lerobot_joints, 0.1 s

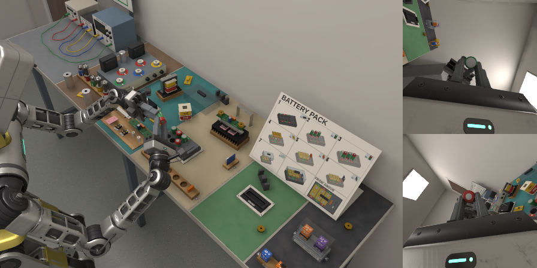R joints 37 12 -10 91 -76 54 -5, 555 -50 285, 34 89 29, 64 0 -77, 24. L joints 41 12 -21 98 -100 45 42, 553 -13 288, 46 -88 12, -26 0 97, 24. Torso joints 394. Base. Camera 318 -967 1186, 27 64 -71, 92 -39 1
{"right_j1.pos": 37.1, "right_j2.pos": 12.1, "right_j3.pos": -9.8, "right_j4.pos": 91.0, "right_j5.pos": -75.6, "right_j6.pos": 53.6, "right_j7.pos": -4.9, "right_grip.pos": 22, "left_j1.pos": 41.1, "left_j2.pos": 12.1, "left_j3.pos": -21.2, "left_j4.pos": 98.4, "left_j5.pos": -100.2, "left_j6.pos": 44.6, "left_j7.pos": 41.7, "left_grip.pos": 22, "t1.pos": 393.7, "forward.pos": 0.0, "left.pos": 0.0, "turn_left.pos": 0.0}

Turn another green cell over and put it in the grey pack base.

{"right_j1.pos": 37.1, "right_j2.pos": 12.1, "right_j3.pos": -9.8, "right_j4.pos": 91.0, "right_j5.pos": -75.6, "right_j6.pos": 53.6, "right_j7.pos": -4.9, "right_grip.pos": 37, "left_j1.pos": 41.1, "left_j2.pos": 12.1, "left_j3.pos": -21.2, "left_j4.pos": 98.5, "left_j5.pos": -100.2, "left_j6.pos": 44.6, "left_j7.pos": 41.7, "left_grip.pos": 0, "t1.pos": 393.8, "forward.pos": 0.0, "left.pos": 0.0, "turn_left.pos": 0.0}
